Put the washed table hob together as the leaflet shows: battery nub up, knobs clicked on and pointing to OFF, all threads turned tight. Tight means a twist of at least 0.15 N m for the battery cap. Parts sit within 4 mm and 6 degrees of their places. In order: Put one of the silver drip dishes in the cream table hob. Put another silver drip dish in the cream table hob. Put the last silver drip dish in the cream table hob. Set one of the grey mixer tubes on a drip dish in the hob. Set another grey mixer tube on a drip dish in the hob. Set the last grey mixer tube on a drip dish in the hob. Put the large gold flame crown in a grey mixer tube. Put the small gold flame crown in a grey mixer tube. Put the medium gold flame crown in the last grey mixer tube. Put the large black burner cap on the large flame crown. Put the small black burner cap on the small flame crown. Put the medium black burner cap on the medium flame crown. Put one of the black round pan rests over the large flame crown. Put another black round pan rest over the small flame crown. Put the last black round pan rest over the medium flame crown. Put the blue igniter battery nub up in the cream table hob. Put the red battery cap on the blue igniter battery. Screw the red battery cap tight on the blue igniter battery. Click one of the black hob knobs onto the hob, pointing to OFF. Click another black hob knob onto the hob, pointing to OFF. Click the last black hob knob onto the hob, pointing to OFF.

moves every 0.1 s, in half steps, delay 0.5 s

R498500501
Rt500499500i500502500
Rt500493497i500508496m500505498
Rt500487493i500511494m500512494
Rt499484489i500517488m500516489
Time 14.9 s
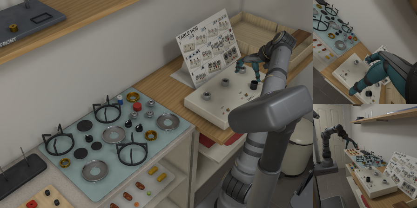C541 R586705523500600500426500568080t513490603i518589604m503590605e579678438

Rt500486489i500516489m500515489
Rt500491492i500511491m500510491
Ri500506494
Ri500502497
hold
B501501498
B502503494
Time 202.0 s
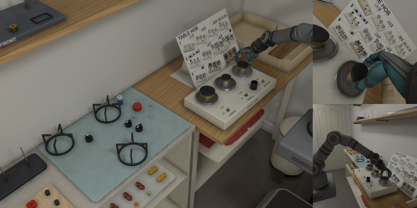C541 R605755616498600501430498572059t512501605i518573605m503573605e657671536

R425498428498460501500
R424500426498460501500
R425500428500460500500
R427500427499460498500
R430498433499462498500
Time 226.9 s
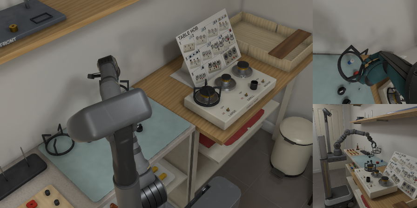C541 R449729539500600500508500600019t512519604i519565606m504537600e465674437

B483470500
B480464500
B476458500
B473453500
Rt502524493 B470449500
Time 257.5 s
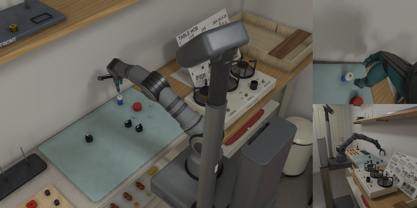C541 R448760572500600500498500600046t513510604i518569605m504570605e493688485

hold
hold
hold
hold
R500500500
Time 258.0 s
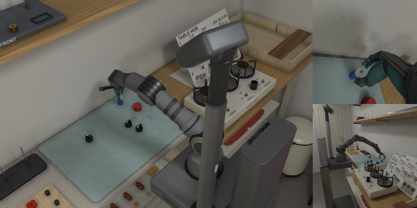C541 R448770572500600500498500600042t513512604i518567605m504567606e490692486

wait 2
R500498500t500505500i500495500m500495500
hold
Rt500505500i500495500m500494500
Rt500504500i500495500m500494500
Rt500504500i500495500m500494500
Rt500504500i500495500m500494500
Rt500504500i500495500m500494500
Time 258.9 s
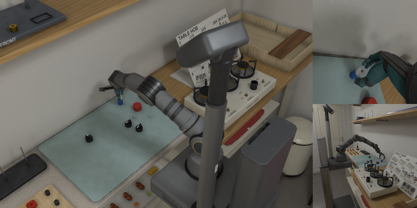C541 R448771572500600500498500600036t513515604i518564605m504563606e490692486

Rt500504500i500495500m500494500
Rt500505500i500495500m500494500
R500500500t500503499i500498499m500499499
Rt501510497i500495498m500498498
Rt501516495i499492497m500496497
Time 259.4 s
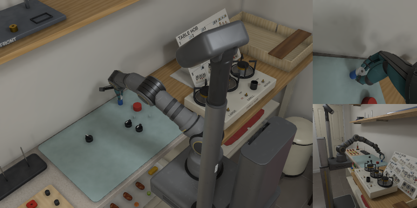C541 R447770572500600500498500600024t513520605i518557605m504555606e490692486

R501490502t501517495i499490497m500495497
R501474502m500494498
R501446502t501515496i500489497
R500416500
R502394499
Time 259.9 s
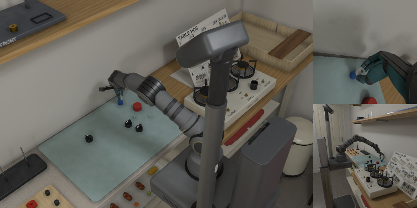C541 R447771572500600500498500600018t513522604i518555605m503552605e490692486

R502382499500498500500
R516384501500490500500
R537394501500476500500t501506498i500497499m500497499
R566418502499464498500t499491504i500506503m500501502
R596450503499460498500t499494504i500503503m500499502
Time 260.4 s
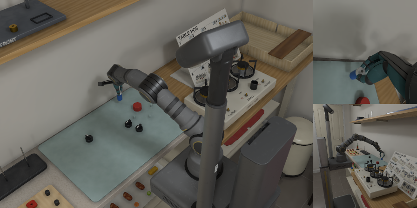C541 R447760572500600500498500600018t513522604i518554605m503552605e492689485

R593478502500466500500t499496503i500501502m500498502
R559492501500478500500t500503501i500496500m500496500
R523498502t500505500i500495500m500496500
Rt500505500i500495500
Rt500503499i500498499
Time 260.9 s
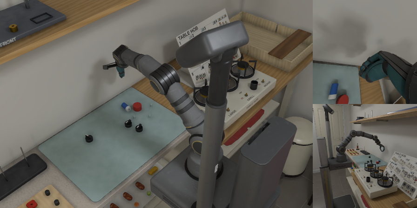C541 R457737572500600501479500598005t513530604i518549605m503547605e507674483

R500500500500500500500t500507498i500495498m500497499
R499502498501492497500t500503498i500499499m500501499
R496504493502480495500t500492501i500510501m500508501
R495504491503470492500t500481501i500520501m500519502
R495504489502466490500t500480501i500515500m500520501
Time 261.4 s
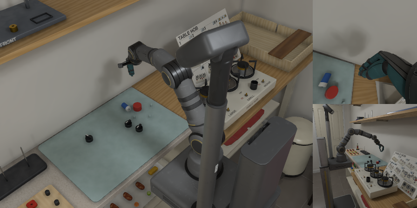C541 R465736573500600501470499595000t513534605i518544606m503542605e513670482

R495506491502464490500i500512499m500513499
R495506491503464489500m500507498
R495506491504464491500i500504500m500503499
R495506489504464491500
R496506488504464491500
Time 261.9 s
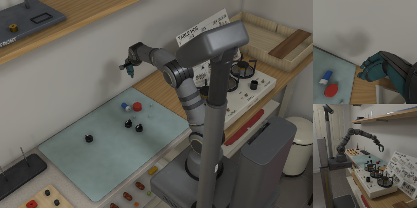C541 R464737571505600502456500590024t513521605i518559606m503557607e515669483

R496506488504464491500
R495506489505464493500
R495506489505464493500
R495506489507464492500
R496506488507464492500
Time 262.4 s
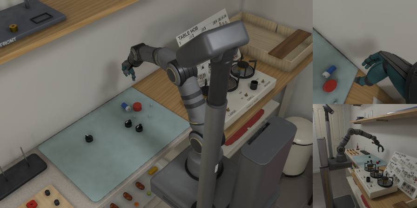C541 R463738569510599507435501576037t513514605i518565605m503564605e517669484

R496506488508464494500
R497506490508464494500
R497506490509464495500
R497508490509464495500
R497506490509464495500
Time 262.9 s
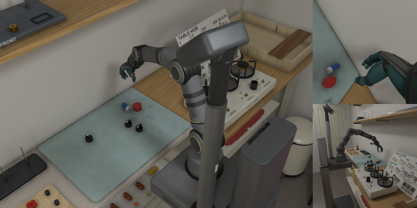C541 R462740567514598515416503555037t513514605i518565605m503564605e521669486

R496506488509464495500
R496506488509464495500
R496506488510464497500
R497506490510464497500
R499506489510464497500
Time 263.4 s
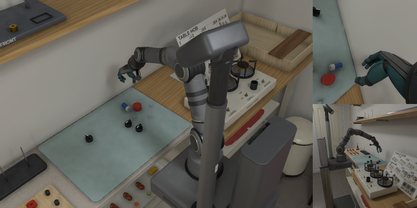C541 R461741565513596526405504530037t513514605i518565605m503564605e524668488

R499508489511464499500
R499508489511466499500
R497508490509466500500
R497506490509464500500
R497506490510464502500
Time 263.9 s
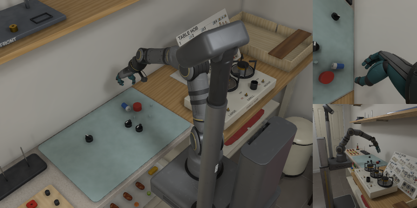C541 R460743562507593536400506502037t513514605i518565605m503564605e528669490

R500506491510464502500
R499506489510464502500
R500506491511464503500
R498508492511464503500
R500510496511464503500
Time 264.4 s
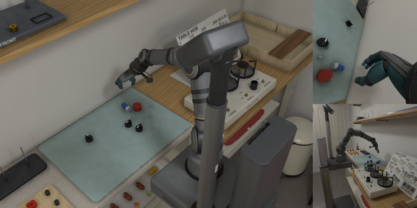C541 R459744560496590544403508476037t513514605i518565605m503564605e532670492

R501512497509464504500
R502512499509464504500
R503510501506474504500
R500506500504486503500
R501502502
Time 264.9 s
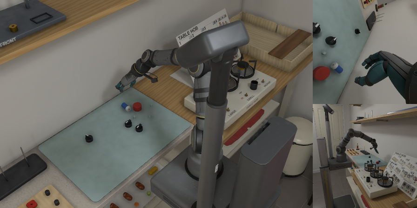C541 R459746558480585548415510448037t513514605i518565605m503564605e537672497

hold
hold
R500534500
R500570500500498500500
R500606500
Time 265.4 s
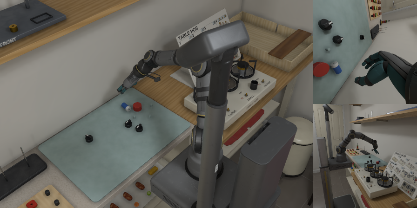C541 R459748558470582548425510435037t513514605i518565605m503564605e539676501

R499620503
R494614510
R489594517
R486566521
R489544519
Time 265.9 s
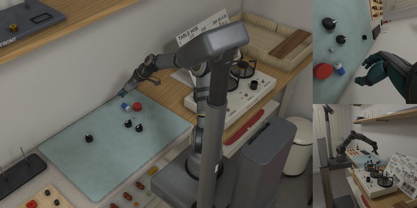C541 R459758558469583547426510434037t513514605i518565605m503564605e540680505

R492524511
hold
hold
hold
Rt500505499i500497500m500498500
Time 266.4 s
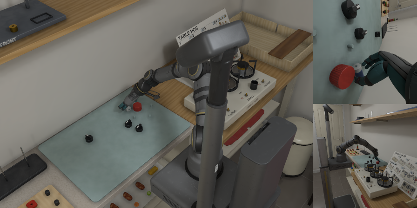C541 R456777561469583547426510434037t513514605i518565605m503564605e537692514

Rt500507499i500495500m500496500
Rt500506500i500495500m500496500
Rt500504500i500495500m500496500
Rt500503500i500495500m500496500
Rt500504500i500495500m500496500
Rt500501500i500499500m500496500
Rt500499500m500496500
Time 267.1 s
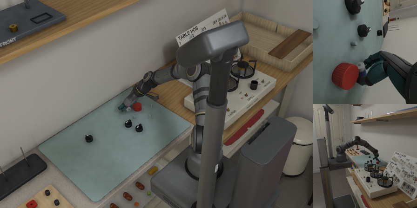C541 R456779562469582547426510434031t513518604i518562605m503562605e537693514

Rt500501499i500498499m500501500
Rt501509498i499493498m500499499
Rt501517495i499489497m500497498
Rt502520494i499487496m500494498
R500498500
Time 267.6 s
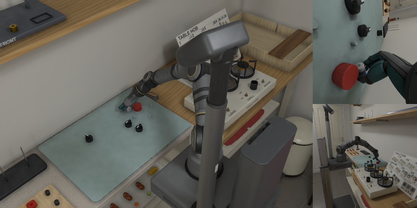C541 R456779561469582547426510434023t513521605i518557606m503556605e537693514

R500490500
R500478500
R500462500
R500452500
R500450500
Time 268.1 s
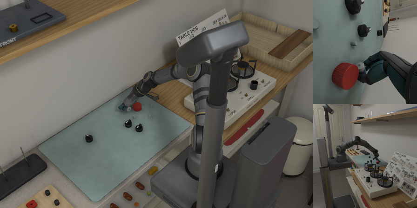C541 R456779562469582547426510434020t512523604i517556605m503556604e537693514

R500454500
R500470500
hold
hold
hold
